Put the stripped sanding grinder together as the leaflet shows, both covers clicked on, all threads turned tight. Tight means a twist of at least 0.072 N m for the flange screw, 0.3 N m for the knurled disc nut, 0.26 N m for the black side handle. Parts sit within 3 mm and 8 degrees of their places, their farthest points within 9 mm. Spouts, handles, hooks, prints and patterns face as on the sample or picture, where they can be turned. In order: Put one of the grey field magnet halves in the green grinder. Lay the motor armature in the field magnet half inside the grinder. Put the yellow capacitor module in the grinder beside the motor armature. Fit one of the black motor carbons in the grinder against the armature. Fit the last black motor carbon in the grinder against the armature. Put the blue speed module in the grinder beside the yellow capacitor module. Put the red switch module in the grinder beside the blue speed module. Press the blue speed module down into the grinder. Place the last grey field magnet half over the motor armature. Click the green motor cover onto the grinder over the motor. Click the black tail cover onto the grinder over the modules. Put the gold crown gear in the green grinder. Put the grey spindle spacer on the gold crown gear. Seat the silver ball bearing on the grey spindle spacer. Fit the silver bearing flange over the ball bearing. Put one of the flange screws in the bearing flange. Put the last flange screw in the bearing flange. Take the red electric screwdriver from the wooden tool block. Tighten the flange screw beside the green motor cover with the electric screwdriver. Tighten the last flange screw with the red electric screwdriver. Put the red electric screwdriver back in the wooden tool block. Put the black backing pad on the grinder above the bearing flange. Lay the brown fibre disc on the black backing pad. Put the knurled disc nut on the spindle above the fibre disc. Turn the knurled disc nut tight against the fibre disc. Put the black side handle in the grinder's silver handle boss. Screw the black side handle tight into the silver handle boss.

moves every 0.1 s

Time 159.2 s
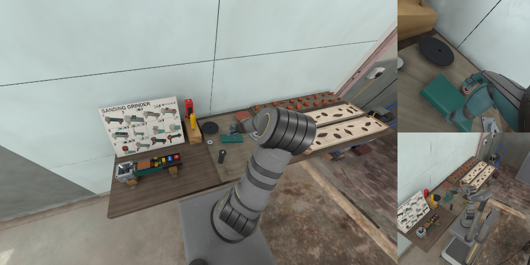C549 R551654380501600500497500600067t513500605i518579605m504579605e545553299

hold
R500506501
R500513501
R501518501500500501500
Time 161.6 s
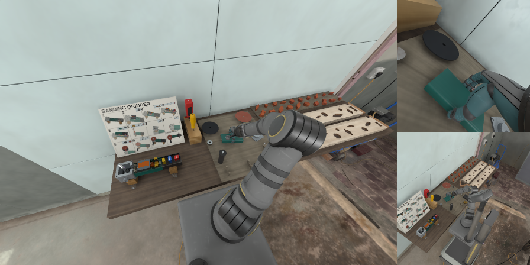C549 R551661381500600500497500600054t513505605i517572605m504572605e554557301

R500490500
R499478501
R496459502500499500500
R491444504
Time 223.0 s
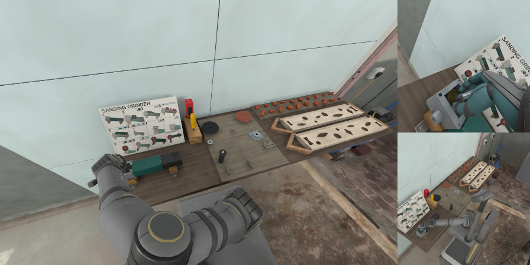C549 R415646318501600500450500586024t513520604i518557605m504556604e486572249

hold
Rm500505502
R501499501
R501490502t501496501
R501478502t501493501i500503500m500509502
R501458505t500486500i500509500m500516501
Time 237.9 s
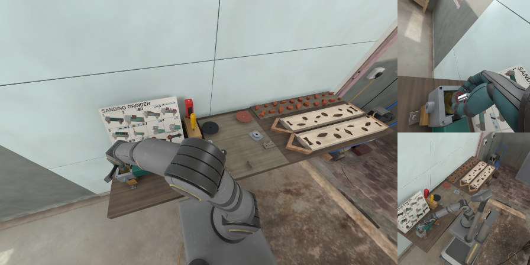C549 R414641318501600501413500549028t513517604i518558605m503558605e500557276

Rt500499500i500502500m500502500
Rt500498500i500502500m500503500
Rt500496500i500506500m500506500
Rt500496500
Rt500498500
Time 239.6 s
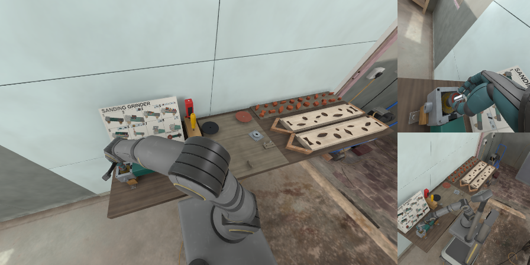C549 R415637318501600500413500549022t513521604i518555605m503557605e502556276

Rm500496500
R501500501t500504500
R501502501t500504499i500496499m500498499
R501505501t500500501i499500500m500499500
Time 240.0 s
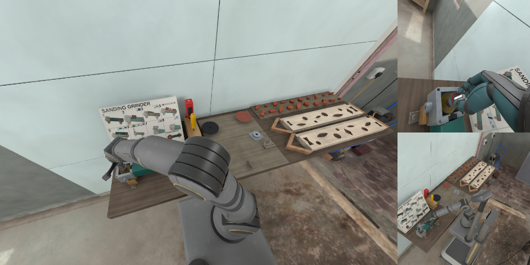C549 R415638318501600500413500549013t513526604i518551605m503553605e502556276

R501508501t500501500i500499500m500499500
R501512501t500507499i500496499m500497500
R501514501t500501500i500501500m500501500
R502519500
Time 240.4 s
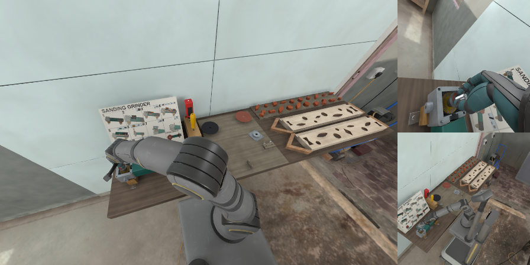C549 R413635321500600501413499550011t513527604i518550604m503550604e499553279

R501522500i500504501
R501523501499500499500m500504502
R501522501i500505502m500504503
Rt500499501i500506502m500505503
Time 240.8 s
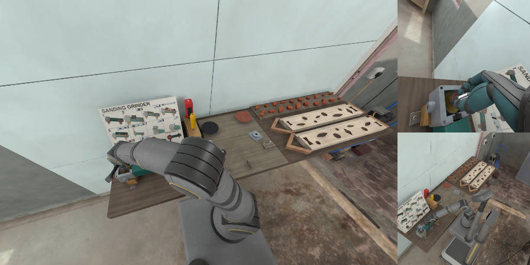C549 R412638321499600501413499550011t513526604i517549604m503550604e498553280

R502516501
Ri501507502m500506503
Ri501508502
Ri501508503m500506504
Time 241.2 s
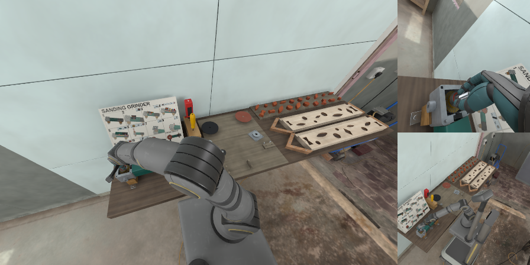C549 R412638321499600500413499550011t513527604i518550604m504551604e497553280

Ri501509503m500507504
Rt499497501
Ri500508502
hold
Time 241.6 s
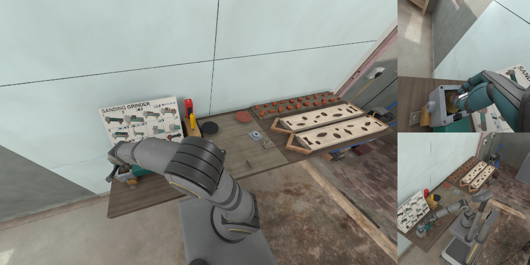C549 R412638321499600500413499550015t513527605i518556607m504553606e497553280

Rt499497500i500506501
R501514501i500497499
R501508501t499496500i500494498
R502502500t499495500i500496498m499509502
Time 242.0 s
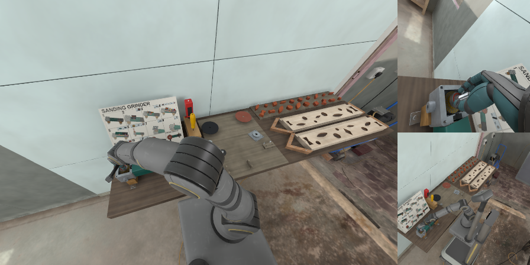C549 R412638321499600500413499550015t513526604i518555606m504552605e497553280

R502498500t499491501i500502499m499513502
R502495500t499490501m499514502
R501493501t500496500m500513502
Rt501501500m500503500
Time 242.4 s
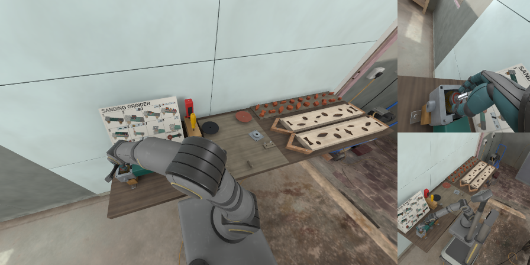C549 R415641318500600500413500549031t512518605i518558605m503565607e501557277

R501495501t501503500m500495499
Rm500493499
Rm500494499
hold
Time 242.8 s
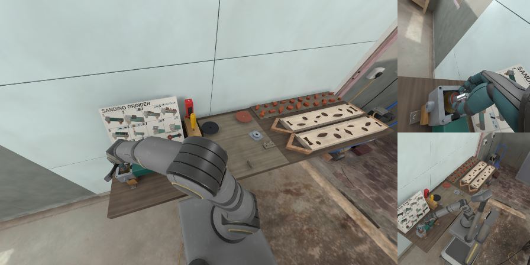C549 R415640318500600500413500549025t513521605i518558605m503558606e501557277

hold
Rt500499500i500501500m501500500
Rm500501500
R500500500
Rt500504500i500497500m500497500
Rt500506500i500495500m500494500
R501500501i500495500
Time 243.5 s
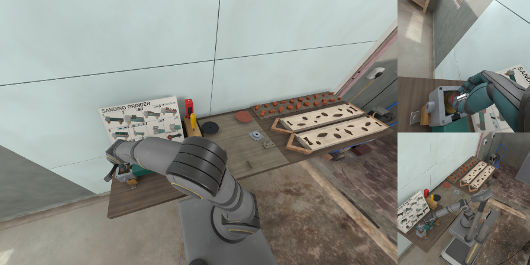C549 R415640318500600500413500549019t513524605i518555605m503555606e501557277

Rt500504499m500498499
Rt501509498i499494499m500497499
Rt500501500i500499500m500499500
hold
R501500501t500496501
R501502501
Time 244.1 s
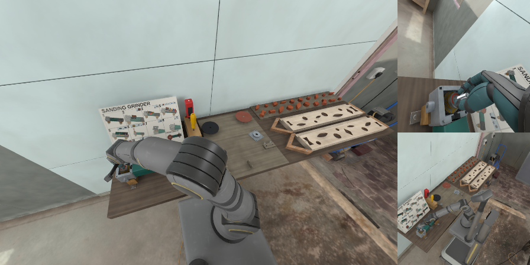C549 R415640318500600500413500549013t513527604i518552605m503552605e501557277

R501503501t500499500
R501504501
R501506501
R501509501
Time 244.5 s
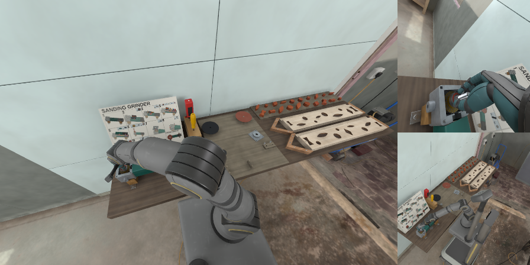C549 R415641318500600500413500549014t513526604i518552605m503552605e501557277

R501513501
R501518500m500501500
hold
hold
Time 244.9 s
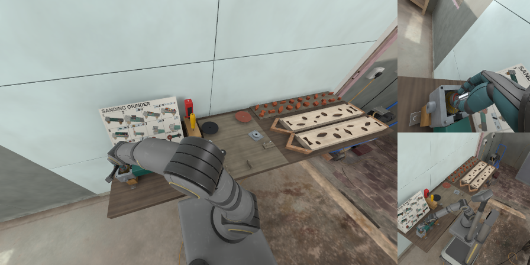C549 R412638321499600500413499550013t512526604i518552605m503552605e497553280

R502518501
R502519501i500502501
Rm500502501
hold
Rt501501501
Ri500503501
Rt502501501
Rm500502501
R501518501
R501509501
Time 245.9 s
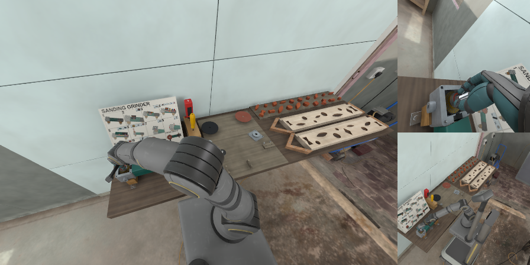C549 R412638321499600500413499550013t512527605i518552605m503552605e497554280

R501499501t502497500i500506501m500505501
R501493501t502490500i499512501m500512501
R501490501t502488500i499514501m500513501
R501489501t500492500m500511501
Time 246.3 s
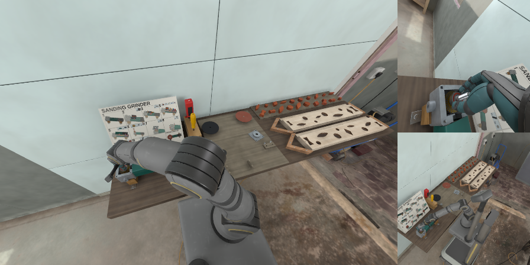C549 R415641318501600500413501549029t514520605i517562606m503562606e501557277

Rt499498500i500501500m500501500
Ri501496499m500497499
Rm500496499
hold
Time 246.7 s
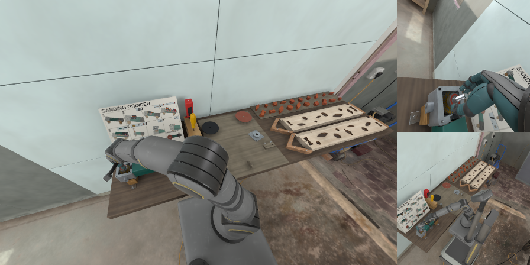C549 R415639318500600500413500549031t513517605i518561605m503562605e502556277

Rm500498500
Rm500499500
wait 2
R501490501
R503479503t500497500i500503500m500503500
R512471517t500492500i500508500m500509500
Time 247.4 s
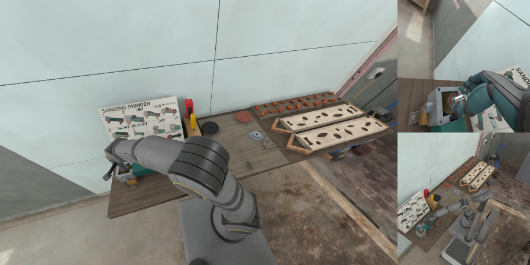C549 R415637318500600500413500549032t513517605i518561605m503561605e503556277

R524469532t500488500i500512500m500512500
R539474544
R551479548
R560484547500499500500
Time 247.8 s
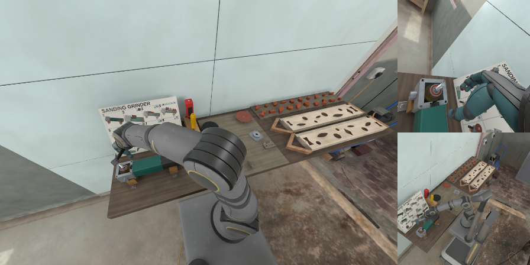C549 R424629328500600500413500549054t513506605i518573605m503573605e510553279

R565487545
R568489542
R570491540
R571492538
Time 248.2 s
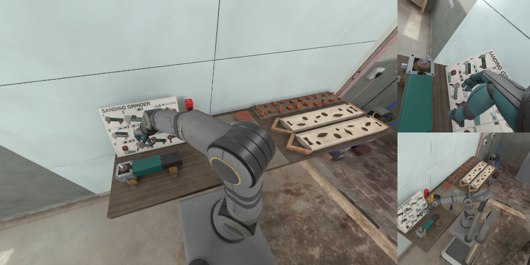C549 R443625341500600500413500549055t513505605i518573605m503573605e520550280

R572493537
R573494535
R574496534
R574497532
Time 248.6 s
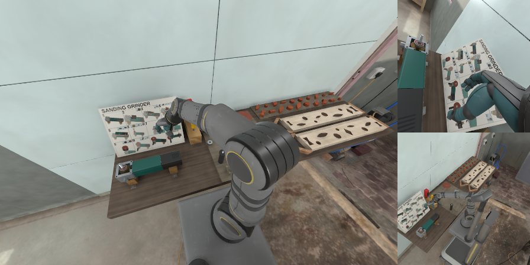C549 R465623352500600500413500549055t513505605i518573605m503573605e526549279

R575499531
R575501531
R575502530
R575505530
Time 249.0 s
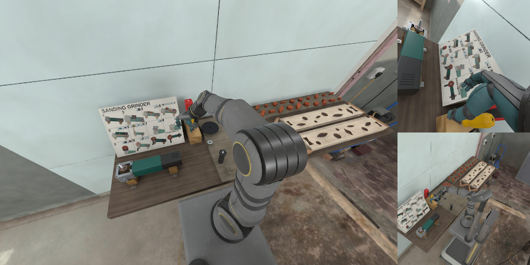C549 R487623362500600500413500549055t513505605i518573605m503573605e529550280

R575506529
R575508528e492507528
R575510528
R575512527
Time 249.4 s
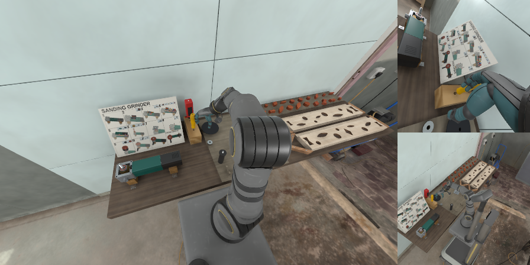C549 R510626370500600500413500549055t513505605i518573605m503573605e527551288

R575514526
R576516525
R575518524
R575520522
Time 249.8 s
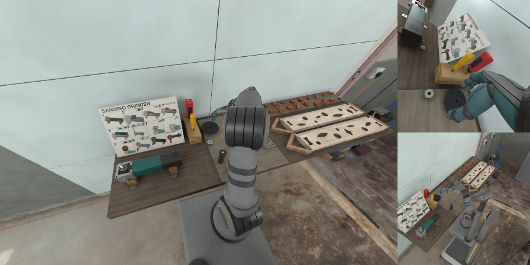C549 R532630378500600500413500549055t513505605i518573605m503573605e527556301

R575522521
R575524519e527536546
R575525518500499500500
R574527516
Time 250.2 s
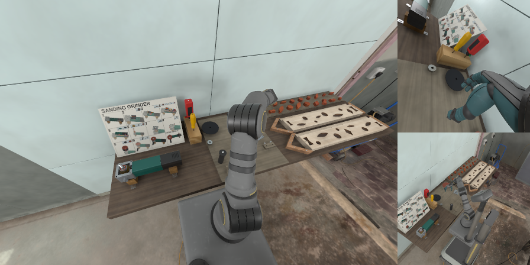C549 R555637384500600499412500548055t513505605i518573605m503573605e534566315

R574529513
R573532509
R571535505
R565537499
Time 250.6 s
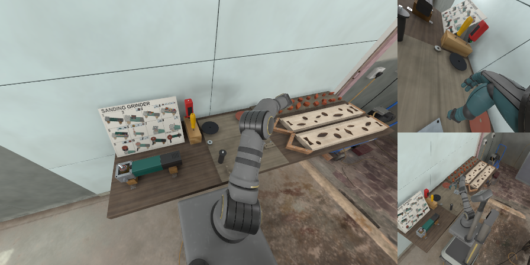C549 R577646387500600499412500548055t513505605i518573605m503573605e549581324

R556538495
R541535493
R526529493
R514520496
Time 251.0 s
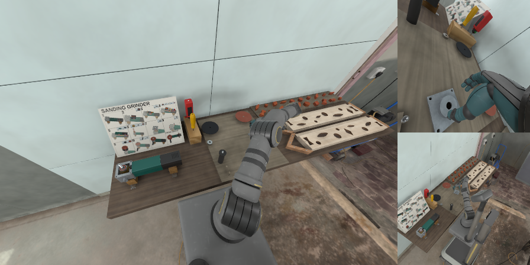C549 R592657386499600499412500548055t513505605i518573605m503573605e560593325

hold
R502504499
hold
hold
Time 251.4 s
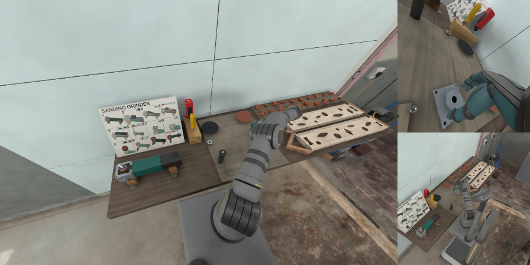C549 R593659385500600500412500548055t513505605i518573605m503573605e561594325

hold
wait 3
R498500500
hold
hold
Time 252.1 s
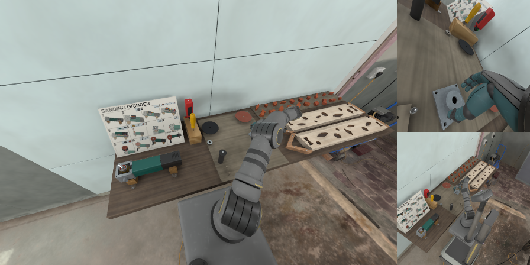C549 R593659385500600500412500548055t513505605i518573605m503573605e561594325

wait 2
R500504499
R500509499
R500513499
R500515500
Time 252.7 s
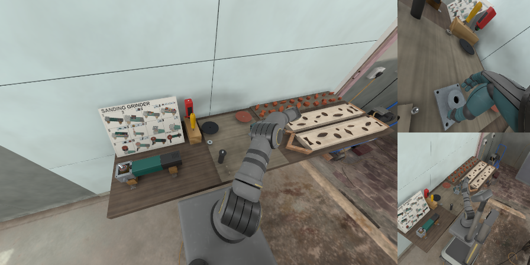C549 R593661385500600499412500548055t513505605i518573605m503573605e561594325

R499512500
R499509500
hold
hold
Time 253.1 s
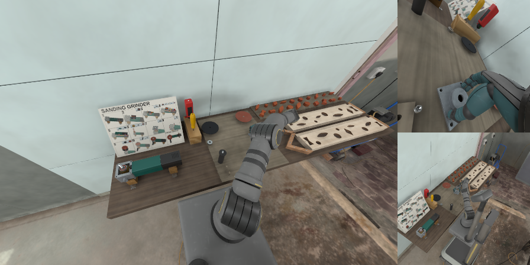C549 R593665385500600500412500548055t513505605i518573605m503573605e561596326

hold
R500500500t500502500i500497500m500497500
Rt500504500i500494500m500495500
hold
Rt500504500i500495500m500495500
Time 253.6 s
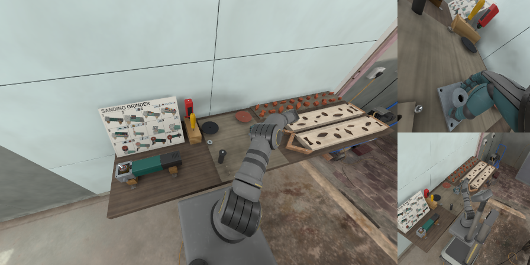C549 R593665385500600500412500548047t513508605i518568605m503569605e561596326

Rt500504500i500495500m500495500
Rt500504500i500495500m500495500
Rt500504500i500495500m500501500
Rt500504500i500495500m500502500
Ri500498500m500499500
